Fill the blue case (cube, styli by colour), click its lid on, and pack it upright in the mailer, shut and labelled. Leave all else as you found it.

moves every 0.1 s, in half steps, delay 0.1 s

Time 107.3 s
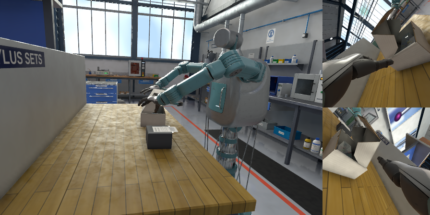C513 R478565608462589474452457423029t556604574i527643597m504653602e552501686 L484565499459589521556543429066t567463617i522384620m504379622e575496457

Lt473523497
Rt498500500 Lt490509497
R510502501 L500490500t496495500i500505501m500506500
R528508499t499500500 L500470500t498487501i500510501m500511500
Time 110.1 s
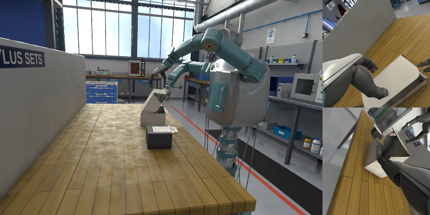C513 R507570612479598503464495407030t556604574i527643597m504653602e559497691 L497535555508600500600492506063t515492625i521414626m504414625e562466501

L500504500
hold
hold
hold
R499510492 L498508500
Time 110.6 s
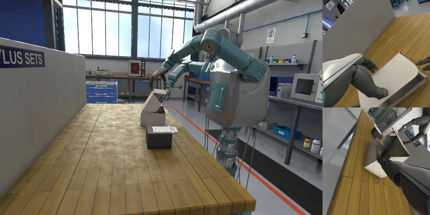C513 R507570612479598503464495407030t556604574i527643597m504653602e559497691 L497536555508600500600492505063t515492625i521414626m504414625e562466501

R501518486 L496518500e491518495
R500524484e483514490 L496524498500500502500e489524491
R499524486e485518491 L496522498500500504500e491520491
R499522490500498500500e489516493 L498522500499500508500e493516493
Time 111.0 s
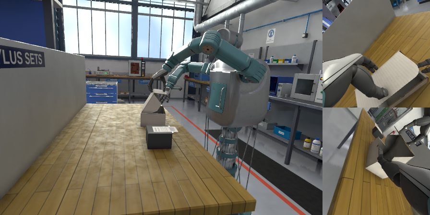C513 R507574609479598503464495407030t556604574i527643597m504653602e557498689 L496540555507600500600493505064t515493625i521414626m504414625e561469500

R501518492e491514495 L500524500499498514500e495512492
R502512496m500499502 L500528500499500514500e495514492
Rm501499502 L496530498501500512500e493518493
Ri501499502 L492530499501500508500e491522495
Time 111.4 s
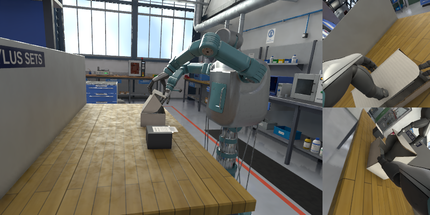C513 R507577608478598501465493407031t556604574i526644595m503654601e555501688 L496544555498600500600502505065t515494624i521413625m504413625e560472498

L492530499i500501500e488528499
Ri502498502m502499502 L492532499t501498500e488532497
Ri502498502 L492532499t501497500e488534497
Rm502500500 L490532499t501496500i500502500m500501500e490526503
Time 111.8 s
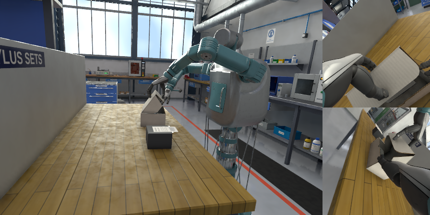C513 R507577608478597500465492407030t556604574i526644596m503654602e556501689 L494551555495600500600505506066t515495624i521414625m504413625e557479497

Rm502499501 L492532499500500498500t500492500i500504500m500502500
Ri502498502 L494534499500500500500
Rm503499501 L498534498500500502500m500503500
Rm503500499 L504536498499500508500m500502500
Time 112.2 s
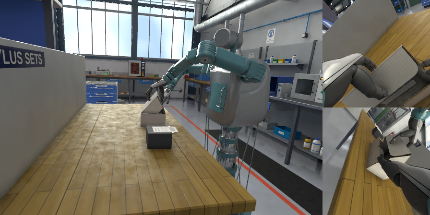C513 R507576608478597500465492407029t556604574i527643597m504653603e556501689 L493556555494600500600506506063t515493624i521415625m504415625e556483498

Ri502499502 L508536497497500512500t501496500i500501500m500501500e493526495
Re493500495 L514536499500500516500t501497500i500499500e493536487
Rm503501498 L516538498500500516500t500498500e492546485
L516538498499500514500m500500501e493546489
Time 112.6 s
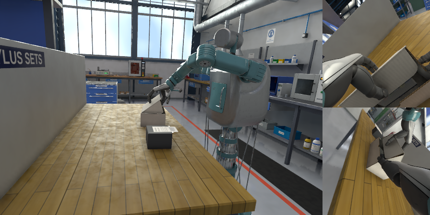C513 R507576608478597500465492407029t556604574i527644597m504653603e556502689 L494560555482598499598518505063t515493624i521415625m504414625e555486496

Ri502499501m503501497 L514534499499500510500t500498500e495536492
Rm503501497 L508524499500500504500i500499500e498520496
Ri501499500m503501496 Le498514500
Rm503502495 L500512498t500495500i500501500
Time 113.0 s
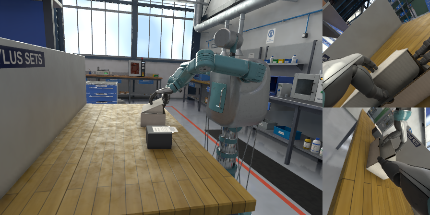C513 R507576608478597500464492407030t556604574i527644597m504654602e556502689 L497564555473596499596527505067t515495624i521414625m504412625e554493494

Ri501499500m503502494 Lt501492500i500503501m500504500
Ri501498502m503502494 Lt501491500i500504501
Rm502501498
Ri501498502 Lt501493500
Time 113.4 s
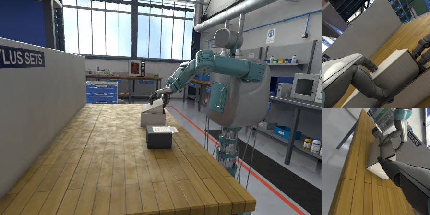C513 R507577608478598501464493407031t556604574i527645595m505654598e555502689 L497564555473596499596527505066t515494624i521414625m504412625e554493494

Ri501497503m501501501 Lt500494500i500503500
Lt500496500i500502500m500503500
Ri502499502m501500501 L502510498499498490500t500498500i500501500m500501500
Ri502499502m500500501 L508508497500500482500t500501500i500499500m500499500
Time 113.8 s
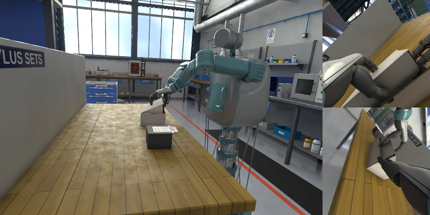C513 R507577608478598501465493407031t556604574i526644595m506654599e555502689 L497564555473596499596527505065t515494624i521414625m504412625e554493494

Ri502498503m500500501 L514506499501500472500t500501500i500499500m500499500
Ri502496505 L518506498500500464500t500501500i500499500m500499500
Ri502495506m500499501 L518514498501500466500t500501500i500500501m500501500
Rm500501500 L514522501501500470500t500504500i500499500m500501500
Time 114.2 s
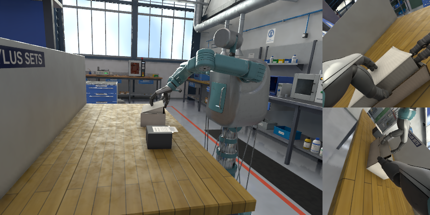C513 R507577608478598500465493407031t556604574i527644596m505654600e556502689 L500564555491600499599509505074t515496624i521408625m504405625e555491493

R500492504 L510526499502500478500i500499500m500502500e497506508
R501476510m499500500 L508526499m500503501
R500462524e528496519 L506520499499500494500m500505501
R498454538i499501498
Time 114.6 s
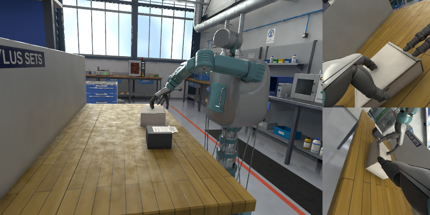C513 R507573609479598502465494407028t556604574i528640600m505654601e557501689 L501568555502600501600498505080t515499624i521407625m504402625e554492494

R498460542i498503497 Lm500506501
R497466534
R498480520i499502498 Lm501506501
R499492508 Lm501506501
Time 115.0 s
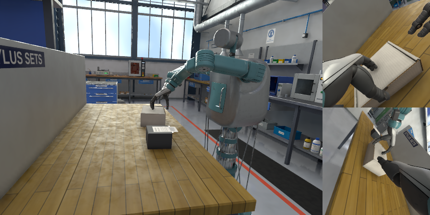C513 R507565617479598502465494406030t556604574i527643597m504653601e565501695 L501568555502600500600498506079t515500624i521407625m504404625e554492494

Lm501506501
Lm500506501
Lm500506501
Lm500506501
Lm500506501
hold
Lt500497500i500503500m500505500
L504490500t500492500i500509500m500508499
L504468498t500487500i500513500m500512499
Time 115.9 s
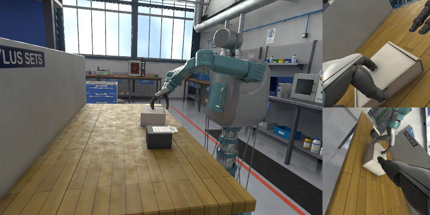C513 R507565618479598502465495407030t556604574i527644597m504653601e566501695 L502568555502600500600498506075t515498624i521408625m504407625e554492494

L493454475t500487500i500513500m500512500
L488458443t500488500i500513500m500512500
L493474412500500504500t500490500i500512500m500512500e527478425
L504494395499500512500t500491500i500504500m500511500e537486410
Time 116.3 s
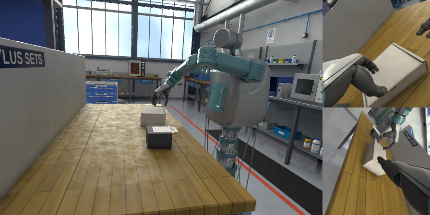C513 R507565618479598502465495406030t556604574i527644597m504653601e566501695 L500559548503600500600497506044t515483624i521425625m504422625e558487485

L521506389498498522500t500493500i500504500m500504500e545496405
L537510392499496528500t500498500i500503500m500504500
L548512397497496532500i500501500m500500501
L552514398497496534500t501496499i500503500m500503500
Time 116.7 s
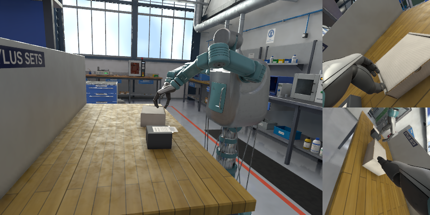C513 R507565618479598502465495406030t556604574i527644597m504653601e566501695 L504560527488599499599512507031t515476624i521430625m504430625e567487469

L552514398498496536500t500499500i501500500m500501500e579542410
L552514400498496536500t500496499i500502499m500502499e592554414
L553514402498496536500t501490498i500506499m500504499e612576417
L552516398496496537500t500500501i500500501m500501500e631580425
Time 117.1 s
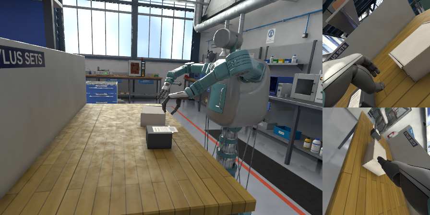C513 R507565618479598502465495406030t556604574i527644597m504653601e566501695 L517563504460592496591540509026t515474624i521433625m504432625e591501445

L552516396496494537500t500497500i500502500m500501500e637566442
L550514399496494537500t499505502i500497501m500498501e637548460
L550514401494496537500t500503500i500498500e622526476
L549516405493496535500e599512488
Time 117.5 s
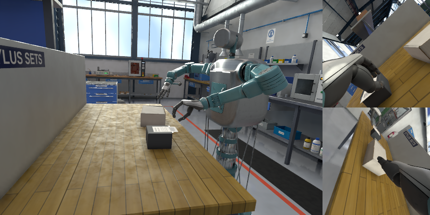C513 R507565618479598502465495406030t556604574i527644597m504653601e566501695 L527565482438578492577563511024t515472624i521434625m504433625e619511436

L539514426497498528500t500502500m500499500e572508495
L525508447498498520500
L513504471497500512500
L505500489498500504500
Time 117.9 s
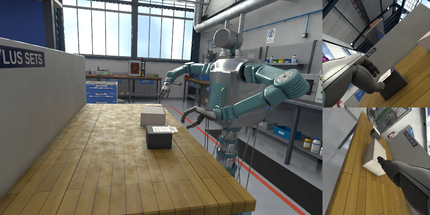C513 R507565618479598502465495406030t556604574i527644597m504653601e566501695 L535567468425565489564576510028t515475624i521432625m504432625e630512436

hold
hold
hold
L484510498
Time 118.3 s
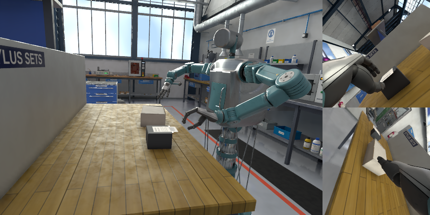C513 R507565618479598502465495407030t556604574i527644597m504653601e566501695 L535567467424564488564577510028t515475624i521432625m504432625e630512436

L467522495
L459526494500498500500
L459520494
L463512496
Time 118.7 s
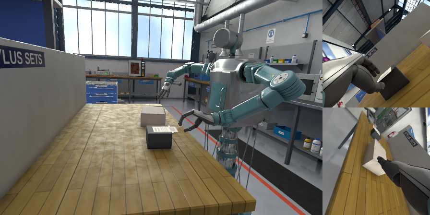C513 R507565618479598502465495407030t556604574i527644597m504653601e566501695 L528572466424564488563577510028t515475624i521432625m504432625e622515436

L465506495
L469502495
L474502497
L484500498
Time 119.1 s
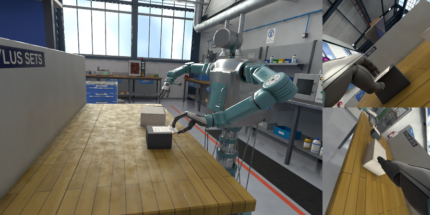C513 R507565618479598502465495406030t556604574i527644597m504653601e566501695 L522573465424564488563577511028t515475624i521432625m504432625e618516437

hold
hold
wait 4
L502502500
hold
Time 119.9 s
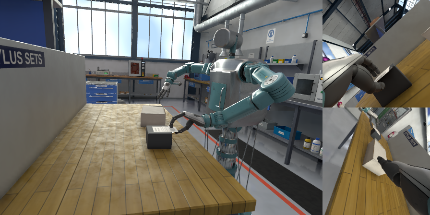C513 R507565618479598502465495406030t556604574i527644597m504653601e566501695 L520573465424564488563577511028t515475624i521432625m504432625e617517437

hold
hold
Lt500494500i500505500m500505500
hold
Li500505500m500505500
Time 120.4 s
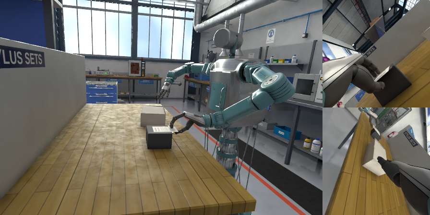C513 R507565618479598502465495407030t556604574i527644597m504653601e566501695 L520573465424564488563577511020t515471624i521435625m504435626e617517437

Lt500495500i500505500m500506500
Lt500496500i500505500m500505500
Lt500496500i500505500m500506500
Lt500495500i500505500m500506500
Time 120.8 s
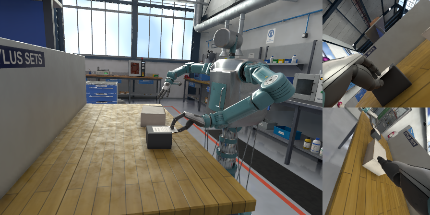C513 R507565618479598502465495407030t556604574i527644597m504653601e566501695 L520573465424564488563577511011t515467624i521440625m504441626e617517437

Lt500495500i500505500m500506500
L500500500t500499500i500505500m500501499
R500500500 Li500506500
Lt500495498i500503499m500504498
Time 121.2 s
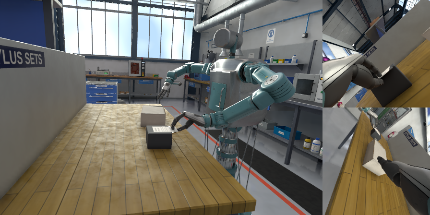C513 R507565618479598502465495406030t556604574i527644597m504653601e566501695 L520573465424564488563577510006t515466625i521445626m504444625e617517437

Lt501489497i499504498m500505499
Li499504497
hold
L498498498i500504497m500504498
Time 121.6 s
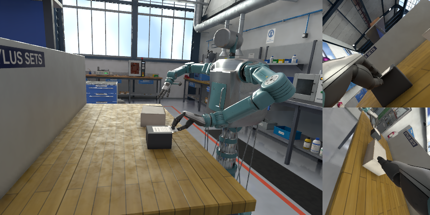C513 R507565618479598502465495406030t556604574i527644597m504653601e566501695 L520572465424564488563577510002t515463624i521446627m504445626e617517437

L498486498
L498470500t501494498i500505498m500505498
L500454500
L502440500t500497499
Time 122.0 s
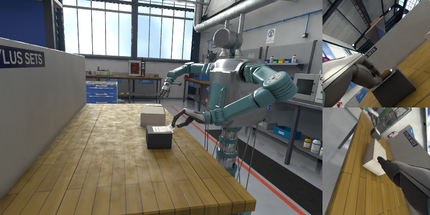C513 R507565618479598502465495407030t556604574i527644597m504653601e566501695 L520567465424564488564577510000t516459623i521447625m504447625e620514436

L502430500
L500428500
L500428500t500496499i500504499
L500434500
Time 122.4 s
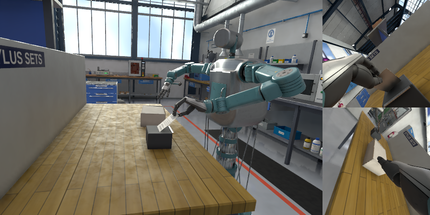C513 R507565618479598502465495407030t556604574i527644597m504653601e566501695 L520552465425564488564576511000t515459624i521447625m504448625e627510436

L500446500
L500464500
L500482500
hold
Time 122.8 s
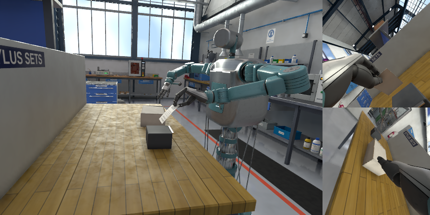C513 R507565618479598502465495407030t556604574i527644597m504653601e566501695 L520543465425564488564576511000t515460624i521448625m504448625e630508435

hold
hold
hold
R485500489502498500500 L492502521
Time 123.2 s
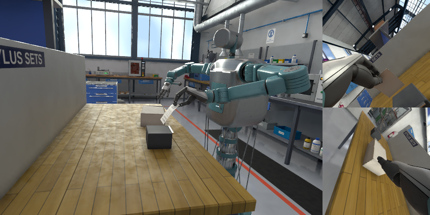C513 R507565618479598502465495407030t556604574i527644597m504653601e566501695 L520543465424564488563577511000t515460624i521448625m504448625e630508435

R467502475502496502500 L486502546500502500500i499504498m501503498e454496501
R446504459504494502500 L477502575498504500500e428502505
R433502448504492502500 L471498593498504500500e407504511
R430502443506492501500 L470502605500504498500
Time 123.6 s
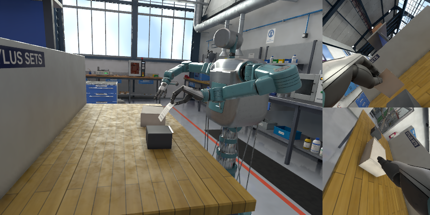C513 R497565610478597504469497405030t556604574i527644597m504653601e554498687 L516544479424564489564577509000t515460624i521448625m505448624e616508436

R432502446506492501500 L468500608500504500500
R448502459504492502500 L469502610498506500500
R465500471 L469502610498506500500e389512553
R482500486500498502500 L469500610e392512563
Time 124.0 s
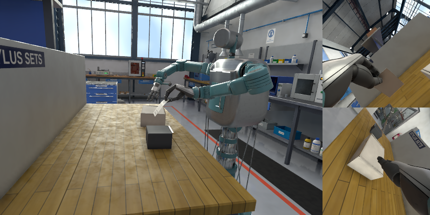C513 R486566601477597506474500404030t556604574i527644597m504653601e543497675 L509544502424564491564577506000t515460624i521448625m505448624e592511444

L469500610500504500500e400512570
L469502610500506500500e411514575
L468500608498506500500e420514582
L468500608498506500500e428514588
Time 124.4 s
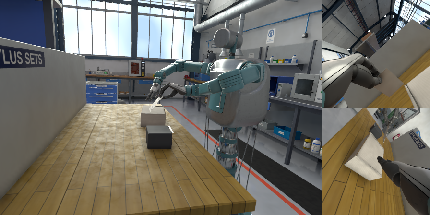C513 R485566600477597506474500403030t556604574i527644597m504653601e542497675 L502544522424564493564577504000t515460624i521448625m505448624e577514456

L468500608e436512589
L470500605500504500500e447512590
L474500599500506500500e458510585
L479500576e470506565
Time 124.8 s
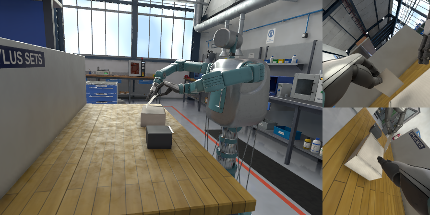C513 R485565600477597506474500403030t556604574i527644597m504653601e542497675 L495544545424564495564577501000t515460624i521448625m505448624e562516475

Re498494496 L485500552
L492498525500502500500
L499498508
hold
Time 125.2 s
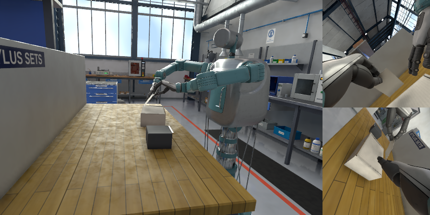C513 R485565600477597506474500403030t556604574i527644597m504653601e542496675 L492544554424564496564577500000t515460624i521448625m505448624e558517485

hold
hold
L496516498498500500500
L494530499496500500500
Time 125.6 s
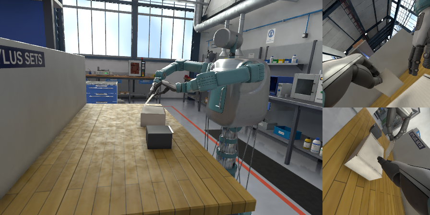C513 R485566600477597506474500403030t556604574i527644597m504653601e542496675 L492544554423564496564577500000t515460624i521448625m505448624e558517485

L500536500
L510534501t499496499
L518532500
R500500498 L524534502
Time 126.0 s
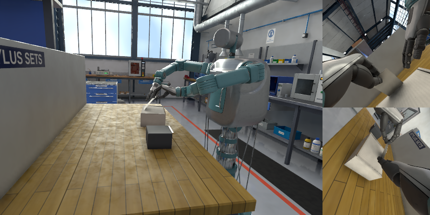C513 R485566600477597506474500403030t556604574i527644597m504653601e542496675 L493552554423564495564577498000t515460624i520448625m505448624e558521486

R498504484 L524534502e504518504
R499506466 L522536502e502516504
R499510454 L518536500
R499510448 L516538500
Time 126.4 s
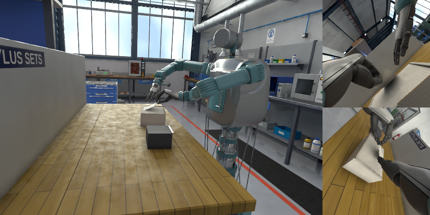C513 R485567594477597506474500403030t556604574i527644597m504653601e539496670 L498560555423564495564577498000t515460624i520448625m505448624e559527487

R497512448 L512536501
R497514454 L508532501
R499522470500498500500 L504520500
R501526486
